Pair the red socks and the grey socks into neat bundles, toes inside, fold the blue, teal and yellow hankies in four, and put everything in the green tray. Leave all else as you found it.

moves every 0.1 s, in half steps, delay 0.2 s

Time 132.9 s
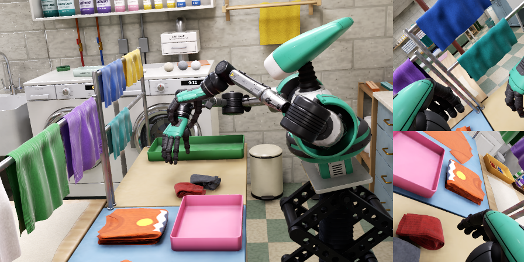C517 R472638631500600500461500408092t515493624i521600626m504600625r487601622l473597606e524616718 L476594596470595508592531475033t515477624i521430625m504429626r488429622l473426609e557577516

R504526463500482500500 L470456491503500507500
R500526474500488500500 L471458493503500507500e496488508
R499526480498490501500e496506488 L472460494501502507500e498486510
R500526487498492501500 L473464496501502507500e495488509
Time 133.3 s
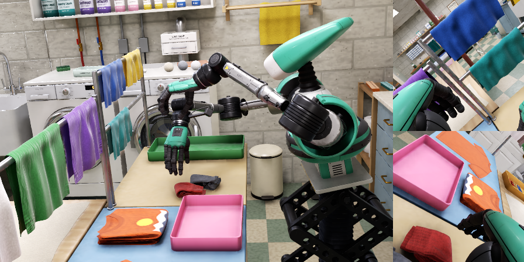C517 R473645621501600500477501403092t515493624i521600626m504600625r487601622l473597606e522619711 L469584594465593510590537475033t515477624i521430625m504429626r488429622l473426609e556575517

R500526490500494500500 L475466497502500506500
R501526492500496500500 L478470498502500506500
R501522494 L480474498502500506500
R502514499 L489484499
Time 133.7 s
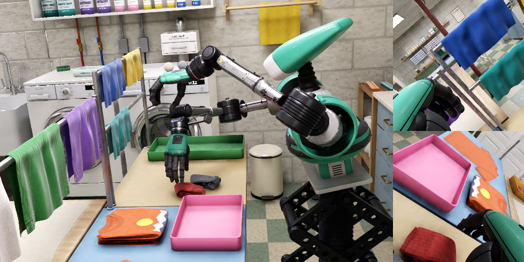C517 R473650619500600500482500402092t515493624i521600626m504600625r487601622l473597606e522620709 L464577593461592511588540475033t515477624i521430625m504429626r488429622l473426609e554573519

hold
hold
R500498500
hold
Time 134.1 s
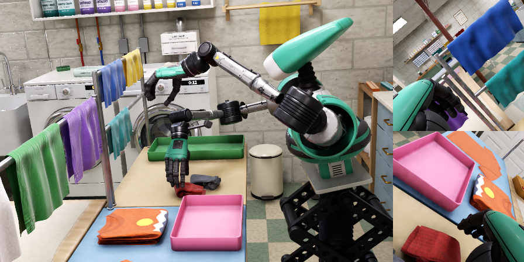C517 R473652619500600500482500402092t515493624i521600626m504600625r487601622l473597606e522621710 L462575592459591512587542475033t515477624i521430625m504429626r488429622l473426609e553573519

hold
R501504502500496500500
R503510500500492500500
R503516500500490500500
R503518500500490500500
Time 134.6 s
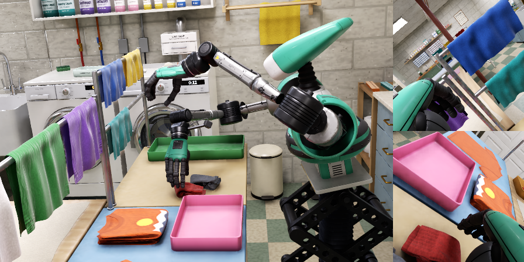C517 R473653619500600500485500401092t515493624i521600626m504600625r487601622l473597606e522622709 L462575592459591512587542475033t515477624i521430625m504429626r488429622l473426609e554573519

R503520500500492500500
R503522500500494500500
R501522502
R501522502
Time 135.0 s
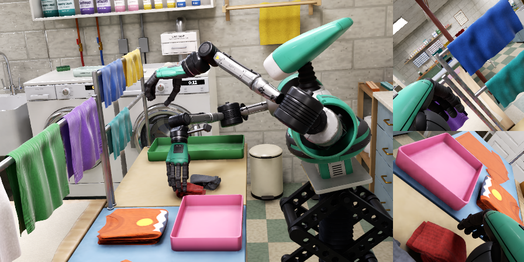C517 R473657619500600500490500400092t515493624i521600626m504600625r487601622l473597606e522624709 L462575592459591512587542475033t515477624i521430625m504429626r488429622l473426609e554573519

R500520500
R500520500
R500516500
R500514500
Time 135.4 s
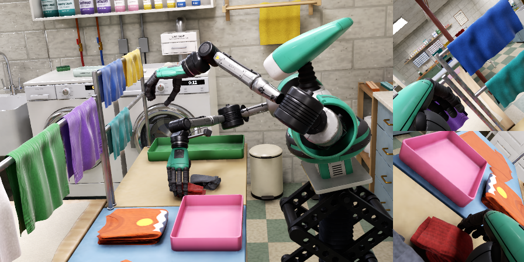C517 R473662619500600500491500400092t515493624i521600626m504600625r487601622l473597606e523626709 L462575592459591512587542475033t515477624i521430625m504429626r488429622l473426609e554573519

hold
hold
hold
Rt500506500i500495500m500494500r500494500l500494503
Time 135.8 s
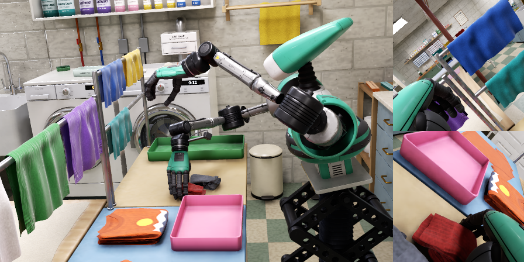C517 R473664619500600500491500400092t515493624i521600626m504600625r487601622l473597606e523627709 L462575592459591512587542475033t515477624i521430625m504429626r488429622l473426609e554573519

Rt500511500i500490500m500489500r500489500l500489503
Rt500511500i500490500m500488500r500488500l500488502
Rt500511500i500490500m500488500r500488500l499489500
Rt500511500i500490500m500488500r500488500l499493499
Rt500511500i500490500m500488500r500488500l499492499
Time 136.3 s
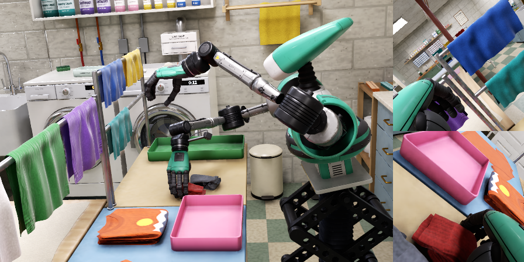C517 R473664619500600500491500400066t515506625i521587626m504586625r487587622l473581610e523627709 L462575592459591512587542475033t515477624i521430625m504429626r488429622l473426609e554573519

Rt500510500i500489500m500489500r500489500l500495500
Rt500509500i500495500m500495500r500495500
Rt500503500i500494500m500496500r500497500
Rt500504500
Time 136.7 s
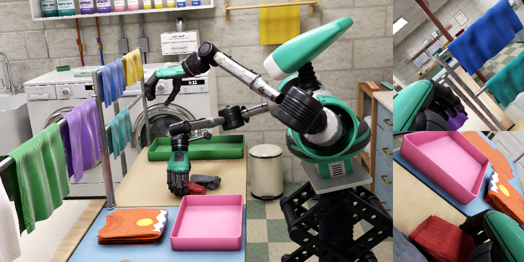C517 R473664619500600500491500400041t515519625i521575626m504573625r487573622l472574609e523627709 L462575592459591512587542475033t515477624i521430625m504429626r488429622l473426609e554573519

Rt500507499i500494499m500497500r500494500l500495500
Rt501516497i500490498m500495499r500493500l500493500
Rt501516496i500490498m500494499r500493500l500493500
Rt501508498i500494499r500495500l500495500
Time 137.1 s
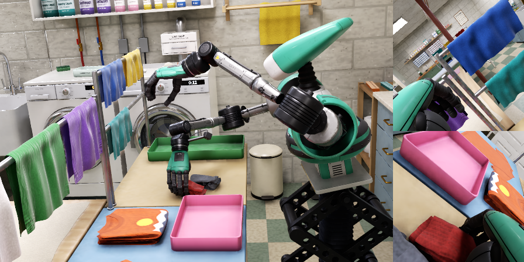C517 R473664619500600500491500400027t515527624i521568625m504569625r487568622l472570609e523627709 L462575592459591512587542475033t515477624i521430625m504429626r488429622l473426609e554573519

Rt500501500i500498500m500497500r500496500l500496500
Rt500497501r500497500l500497500
Rt500497501i500500501r500497500l500498500
Rt500497501l500498500
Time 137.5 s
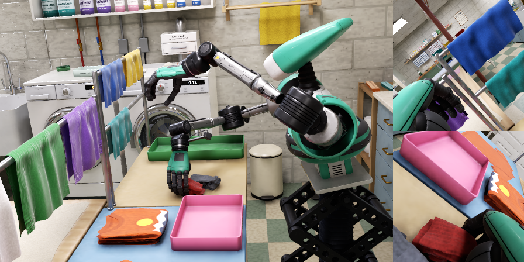C517 R473664619500600500491500400016t516533623i521563624m504564625r487562622l472564609e523627709 L462575592459591512587542475033t515477624i521430625m504429626r488429622l473426609e554573519

Rr500498500
Rr500498500l500498500
hold
Rt500499501
hold
Rm500499500
Ri500499500r500499500l500499500
Rm500498501
Rt500501500
Ri500499500m500499500r500499500
